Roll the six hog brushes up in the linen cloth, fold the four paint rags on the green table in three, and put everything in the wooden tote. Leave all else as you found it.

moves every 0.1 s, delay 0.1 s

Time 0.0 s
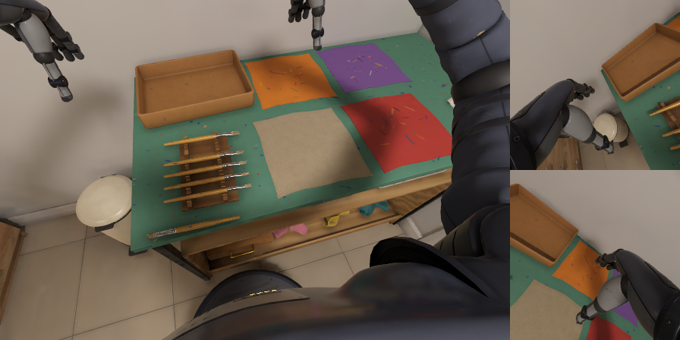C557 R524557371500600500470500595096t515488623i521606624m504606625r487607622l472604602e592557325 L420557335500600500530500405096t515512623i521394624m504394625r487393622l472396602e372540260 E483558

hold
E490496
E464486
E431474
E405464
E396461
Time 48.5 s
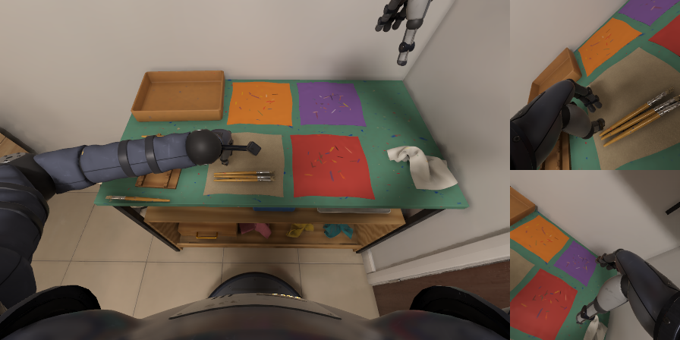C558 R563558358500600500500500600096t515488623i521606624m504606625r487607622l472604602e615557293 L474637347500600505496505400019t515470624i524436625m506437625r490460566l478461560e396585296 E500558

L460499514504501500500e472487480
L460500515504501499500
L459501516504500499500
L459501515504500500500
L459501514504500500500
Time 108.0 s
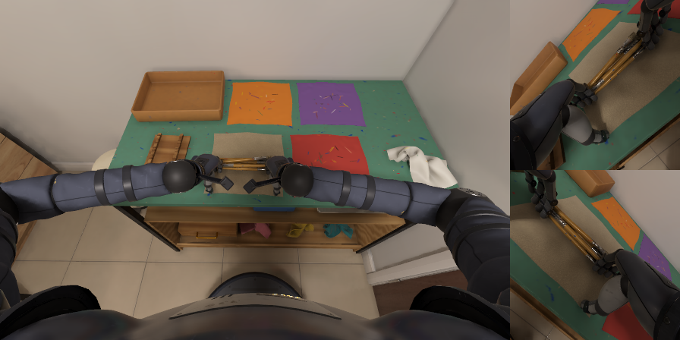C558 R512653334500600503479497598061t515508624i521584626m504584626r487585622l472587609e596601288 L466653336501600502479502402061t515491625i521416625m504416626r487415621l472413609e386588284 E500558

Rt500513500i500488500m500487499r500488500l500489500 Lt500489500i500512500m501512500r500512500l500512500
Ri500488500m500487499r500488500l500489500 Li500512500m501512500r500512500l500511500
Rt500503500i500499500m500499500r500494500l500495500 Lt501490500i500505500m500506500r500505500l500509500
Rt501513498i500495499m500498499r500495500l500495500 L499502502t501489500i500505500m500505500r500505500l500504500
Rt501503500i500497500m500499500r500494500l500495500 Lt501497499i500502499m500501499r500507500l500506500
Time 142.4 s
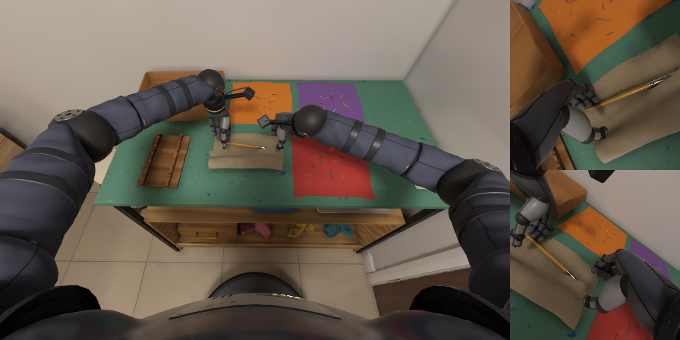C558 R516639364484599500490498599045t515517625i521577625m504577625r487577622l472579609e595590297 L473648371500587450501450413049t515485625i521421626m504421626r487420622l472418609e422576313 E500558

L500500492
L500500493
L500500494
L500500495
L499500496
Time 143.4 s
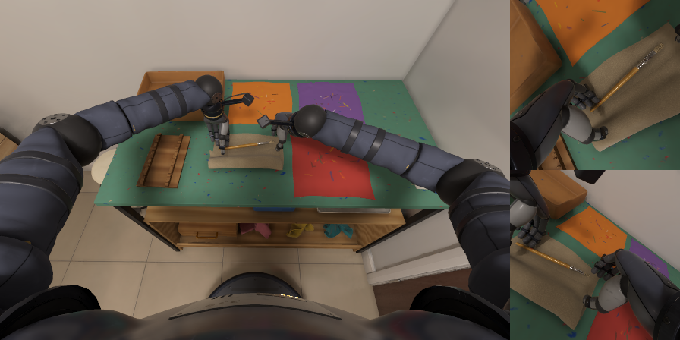C558 R516639364484599500490498599045t515517625i521577625m504577625r487577622l472579609e595590297 L472649365500586450501450414049t515485625i521421626m504421626r487420622l472418609e417577311 E500558

hold
hold
R498500501498500500500t500496500i500503500m500503500r500504500l500504500 L499499500501500499500t500504500i500496500m500497500r500497500l500496500
R496501502497500500500t500488500i500512500m500512500r500512500l501509500 L499498501t500512500i500488500m500488500r500488500l501491500
R494502503496500500500t500481500i500518500m500518500r500517500l500517497 L499497502502501499500t500516500i500484500m500484500r500484500l500488498
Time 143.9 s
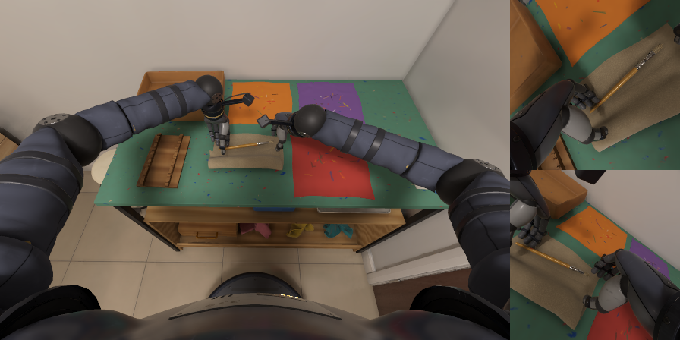C558 R515639364484599499490499600046t515517625i521577625m504577625r487578622l472580609e595590298 L472648365501587450501450413050t515486625i521421626m504420626r487419622l472418609e416577311 E500558

R493502504495500500500i500515500r500515500 L500496502503501498500
R493502504494500500500 L499495502503501498500i500493499l500494498
R493502504495500500500m500503500 L499496502503501498500
R493502504495500500500i500501500 L499496502503501497500
R492503504495500500500 L499496501503501497500
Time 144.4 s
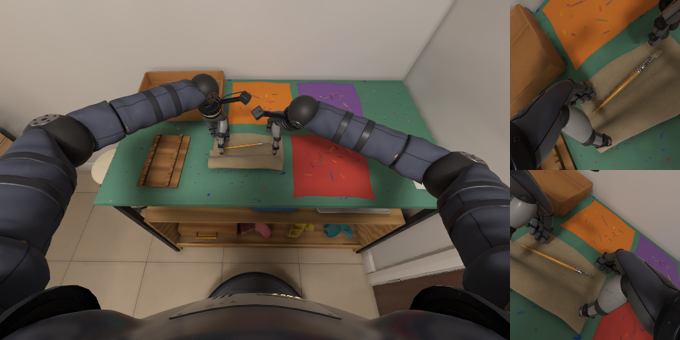C558 R512640366485598490490509599083t514498625i521595625m504595625r487596622l472596606e590589301 L472646366503589455498455411082t515502625i521404625m504405626r487404622l473406607e414576310 E500558

R493503504495500500500 L499496501504501498500
R493503503495500500500 L499496502505501498500
R494503503496500500500 L499497501505501497500
R496503502498500500500 L499497501505501497500
R498502501 L499498501505501497500
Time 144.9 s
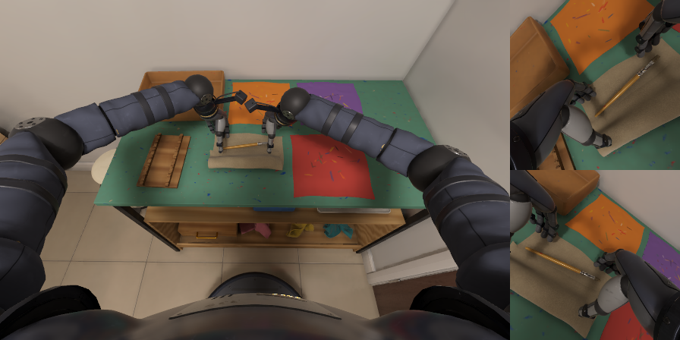C558 R508642367485597481490518598083t514497625i521596625m504596625r487596622l472597606e583589305 L472645367506592461494461408083t515502625i521404625m504404626r487404622l473405607e409576308 E500558

R499502500 L499499500506500497500
R500503500 L499500499506500497500
R500502500501500500500 L500500499506501498500e491500495
R500501500502500500500 L500500499506501498500
R500501499502500500500e503499499 L500500499506500498500
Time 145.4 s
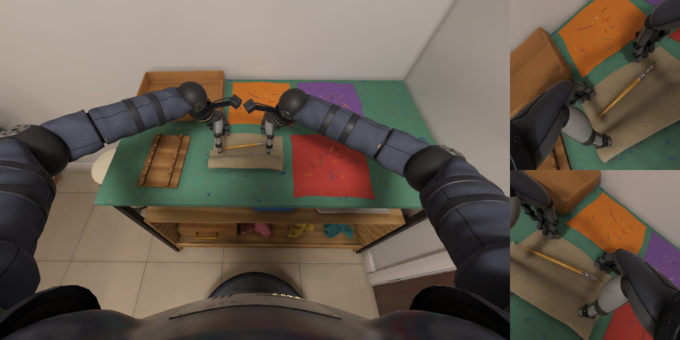C558 R507643368485597480490518598083t514497625i521596625m504596625r487596622l472597606e583589305 L471644368511595471491472404083t515502625i521404625m504404626r487404622l473405607e404577305 E500558

R500502499502500500500e503499499 L499501499506500498500
R500501500503500500500e503500499 L499501499506501498500
R500503499503500500500 L499501499506501498500
R500504499502500500500 L499502499505500498500
R500506500 L500504500503500498500
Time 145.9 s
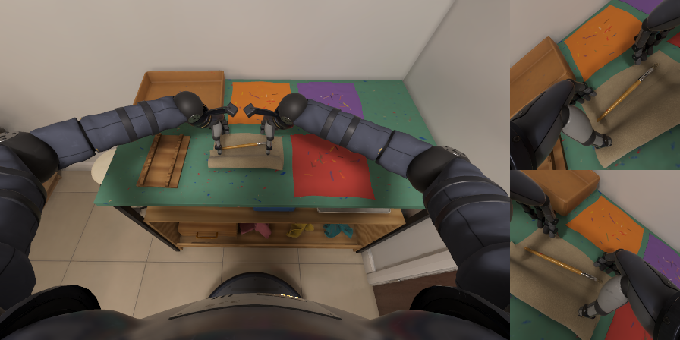C558 R507644368485598485490513599083t514497625i521596625m504596625r487596622l472597606e584589304 L471645368514598483489485402083t515502625i521404625m504404626r487404622l473405607e399578302 E500558

R501507500 L500506500
R500508500 L500507500
R500507500 L500507500
R500506500501500500500 L500506500
R500504500 L500505500
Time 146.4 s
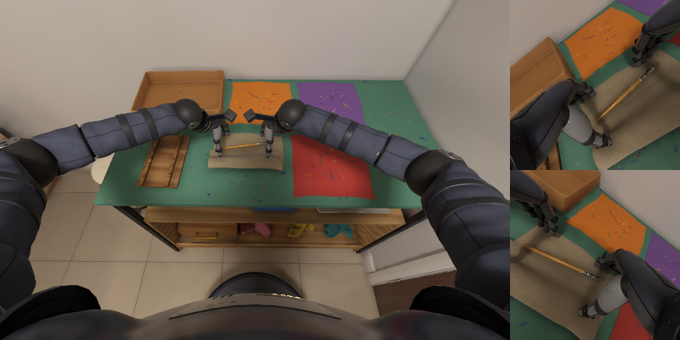C558 R507647368485598486490513599083t514497625i521596625m504596625r487596622l472597606e583591303 L471647368516598486489488401083t515502625i521404625m504404626r487404622l473405607e399580301 E500558

R500502500
hold
hold
R500501498 L501501498
R500502497 L500502497
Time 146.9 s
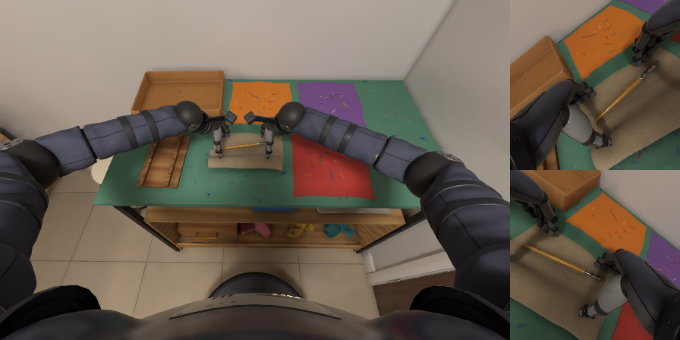C558 R507649368485598487490512599083t514497625i521596625m504596625r487596622l472597606e583592303 L471649368516598486489488401083t515502625i521404625m504404626r487404622l473405607e399581300 E500558

R500503496 L500503496501500500500
R500503496501500500500 L500503496
R500502495 L500502495
R501500494t501500500 L500500494
R501500493 L500500494e497497499
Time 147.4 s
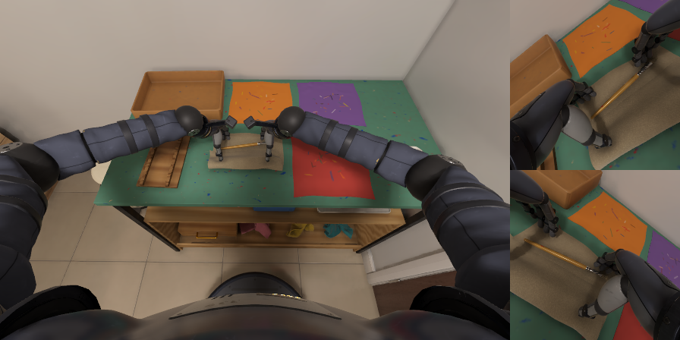C558 R507650365485598487490511599083t514497625i521596625m504596625r487596622l472597606e584593302 L471650366516598487489489401083t515502625i521404625m504404626r487404622l473405607e398582299 E500558

R500500494 L500500494501500500500
R500500494 L500499494
R500500495501500500500 L500500494
R500500495 L500500496
R500500496 L500500496
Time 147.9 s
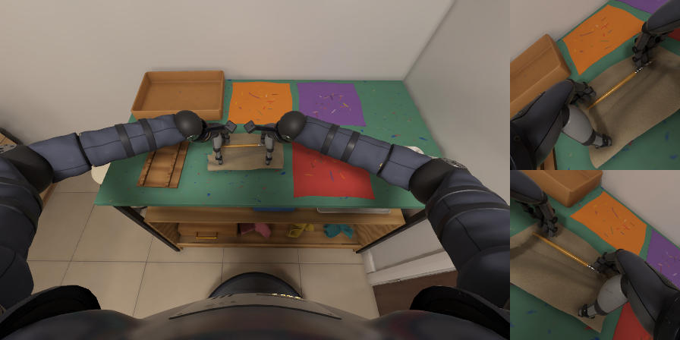C558 R507650362484598488490510599083t515497625i521596625m504596625r487596622l472597606e586594300 L471651363516598488489489401083t515502625i521404625m504404626r487404622l473405607e397582298 E500558

R500500497 L500500496
R500500497 L500500497
hold
hold
hold
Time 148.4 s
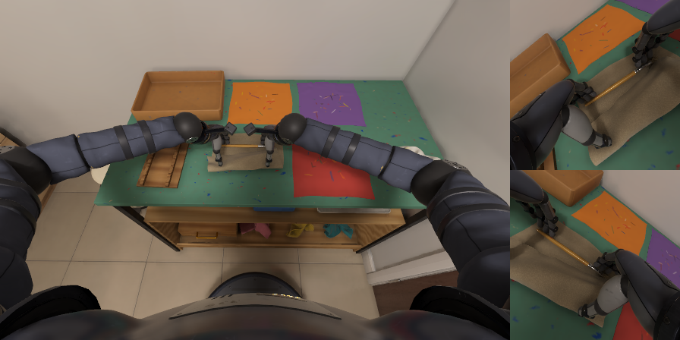C558 R507650361484598488490510599083t515497625i521596625m504596625r487596622l472597606e587594300 L471650361516598488489489401083t515502625i521404625m504404626r487404622l473405607e396582298 E500558

hold
hold
hold
hold
hold
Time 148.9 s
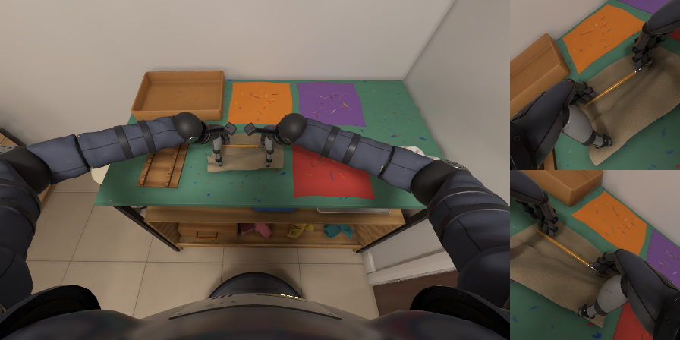C558 R507650361484598488490510599083t515497625i521596625m504596625r487596622l472597606e587594300 L471651361516598488489489401083t515502625i521404625m504404626r487404622l473405607e396582298 E500558

R500498502498500500500 L500498501499500500500
R499496504496500500500 L500496503497500500500
R499495505496500500500 L500494504496500500500
R499495504496500500500 L500494504495500500500
R499495504496500500500 L500495503496500500500
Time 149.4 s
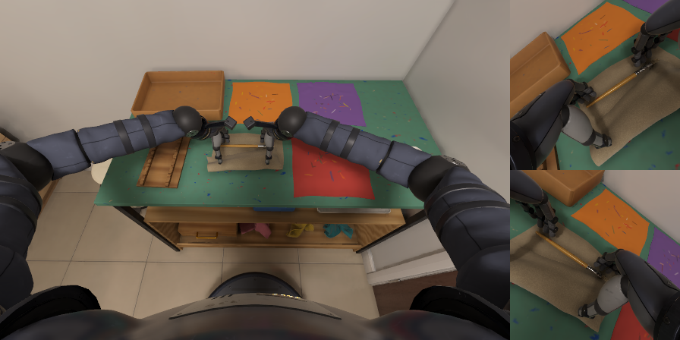C558 R507649362485597483490515598083t515497625i521596625m504596625r487596622l472597606e585593301 L471649362516597483489485402083t515502625i521404625m504404626r487404622l473405607e397581299 E500558

R499495503497500500500 L500496502497500500500
hold
hold
hold
R500500501t500508500i500491500m500492500r500493500l500494503 Lt500492500i500509500m500508500r500508500l500505502
R499500502t500511500i500488500m500488500r500489500l500490503 L501500501t500498501i500503501m500501500r500506500l500504501
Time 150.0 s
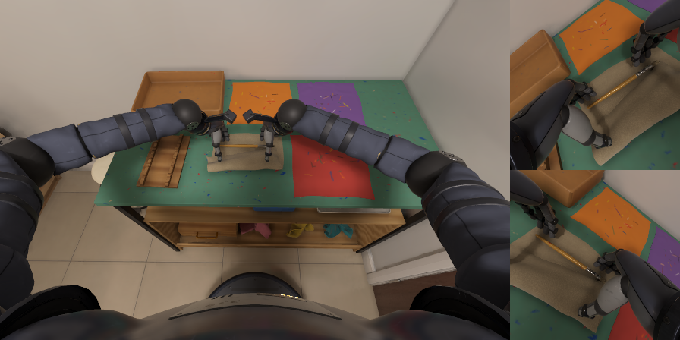C558 R507647363484597480490519598083t515498625i521596625m504596625r487596622l472596606e584591303 L471647363516597479489481402082t515502625i521404625m504405626r487404622l473405607e398579300 E500558

R499500503t500511500i500488500m500488500r500489500 L501500502t500487501i499508501m500503500r500506500l500504501
R499500504t500510500i500488500m500488500r500489500l500488501 L500500502t500497500i500505500m500505500r500504500l500504501
R498500504t500510500i500495500m500495500r500490500l500495500 L500500502501500500500t500494499i500502499m500505500r500505500l499502500
R498500503501500500500t500508500i500495500m500495500r500495500l500496500 L501500502t500502499i500502500m500505500
R498500503502500500500t500502500i500497500m500496500r500496500l500497500 L501501501501500500500t500499499i500502500m500504500l499498499
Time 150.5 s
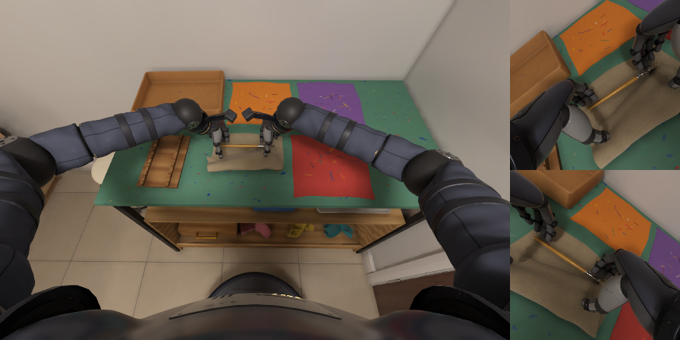C558 R506648365485597480490519598050t515514625i521579625m504580625r487579622l472581609e582591304 L471647364516597480489482402064t515492625i521413625m504412626r487413622l473416611e398579301 E500558

R499501503502500500500t500502500 L500501501502500500500t500495500i500505500m500502500
R499502502503500500500t500506499i500496500 L500502501503500500500t501481498i500511499m500505499
R500503501504500500500t500502500i500499500 L500503500504500500500t500496500i500501500m500502500l499496498
R500504500503500500500 L500503499504500500500t500504500i500498500m500501500
R500504499503500500500 L500503499504500500500m500498500
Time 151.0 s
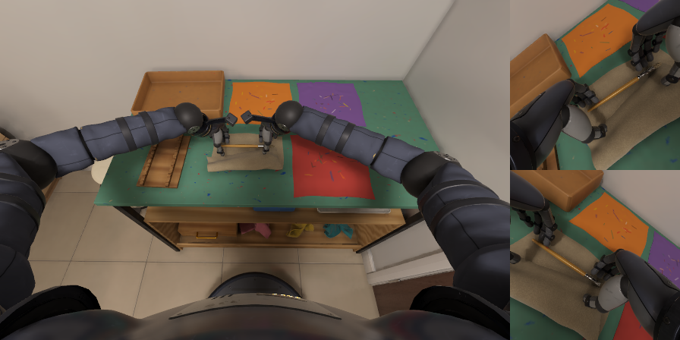C558 R506649367485598485490513599041t515519624i521575625m504576625r487577622l472578610e582592303 L472649365516598485489487402049t516482624i521420625m504417625r487415622l473417611e398580300 E500558

R500504498503500500500 L500504499504500500500
R500504499503500500500 L500504499503500500500i500499500m500499500
R500503500 L501503499503500500500
R500502499502500500500 L500503499
R500502499 L500503499502500500500
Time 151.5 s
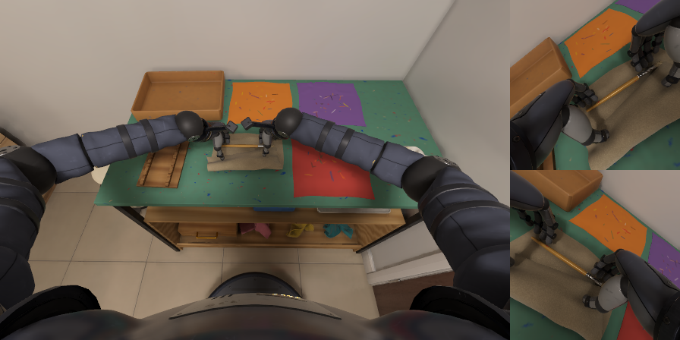C558 R506651366485598490490509599043t515518625i521575625m504576625r487576622l472578610e583594302 L472651364516598491489493401060t515491624i521416625m504415625r487415622l473416611e397582298 E500558

R500502499501500500500
L500501500501500500500
hold
hold
hold
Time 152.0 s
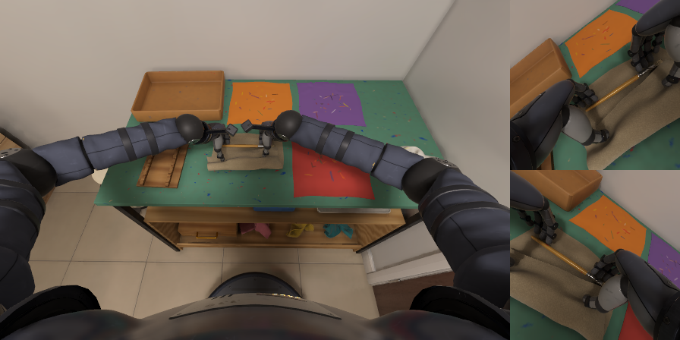C558 R506651366485598491490507599043t515518625i521575625m504576625r487576622l472578610e583594301 L472651364516598493489495401060t515491624i521416625m504415625r487415622l473416611e397583298 E500558

hold
hold
hold
Lt499500500
hold
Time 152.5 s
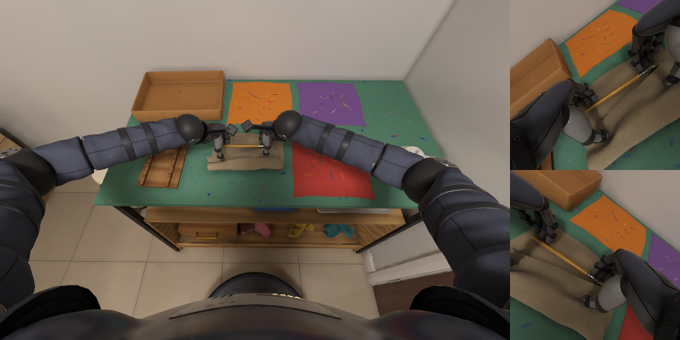C558 R506651366485598491490508599043t515518625i521575625m504576625r487576622l472578610e583594301 L472651364516598493489495401060t515491624i521416625m504415625r487415622l473416611e397583298 E500558

hold
hold
hold
hold
hold
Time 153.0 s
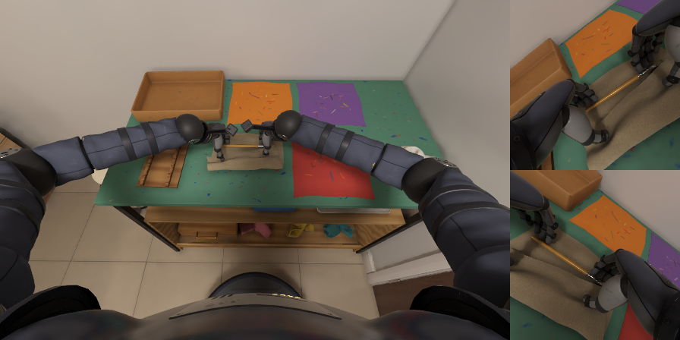C558 R506651366485598491490508599043t515518625i521575625m504576625r487576622l472578610e583594301 L472651364516598493489495401060t515491624i521416625m504415625r487415622l473416611e397583298 E500558

hold
hold
hold
Lt501500500
hold
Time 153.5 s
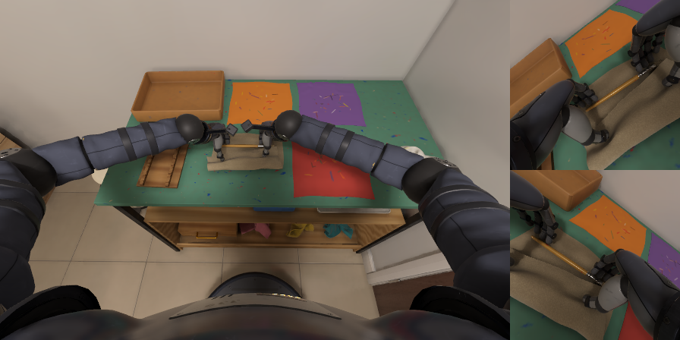C558 R506651366485598491490508599043t515518625i521575625m504576625r487576622l472578610e583594301 L472651364516598493489495401060t515491624i521416625m504415625r487415622l473416611e397583298 E500558

hold
hold
hold
hold
hold
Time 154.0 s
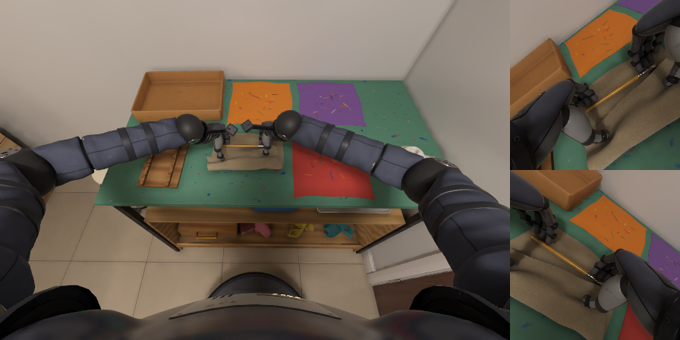C558 R506651366485598491490508599043t515518625i521575625m504576625r487576622l472578610e583594301 L472651364516598493489495401060t515491624i521416625m504415625r487415622l473416611e397583298 E500558

hold
hold
hold
hold
hold
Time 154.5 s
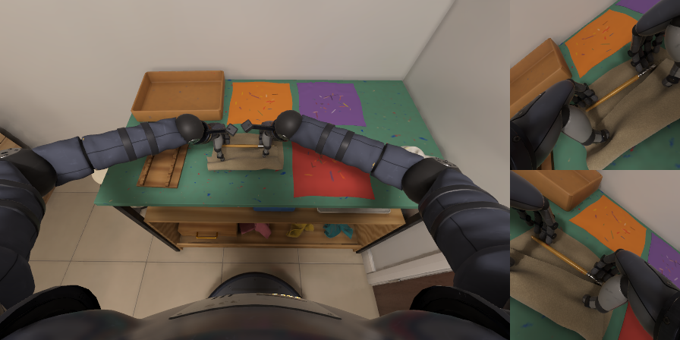C558 R506651366485598491490508599043t515518625i521575625m504576625r487576622l472578610e583594301 L472651364516598493489495401060t515491624i521416625m504415625r487415622l473416611e397583298 E500558

hold
R500500499 L500500498
R500500498 L500500497
R500500496 L500500497
R500500495 L500499496t499500500
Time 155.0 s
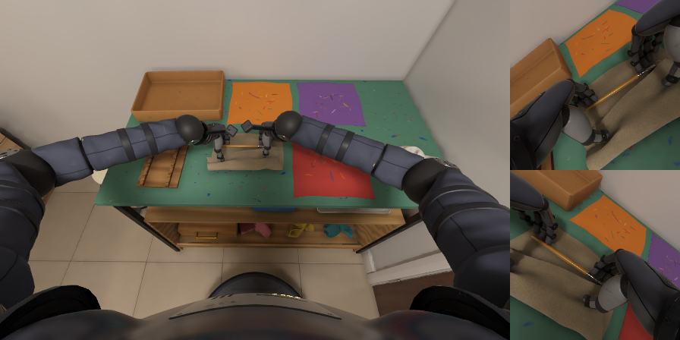C558 R505651366485598491490508599043t515518625i521575625m504576625r487576622l472578610e583594301 L472651364516598493489495401060t515491624i521416625m504415625r487415622l473416611e397583297 E500558

R501500495e504498500 L500500496
R501500495 L500500496
R500500495 L500500495e498497500
R500501495 L500500495t500501500
R500501495t499499500 L500500495
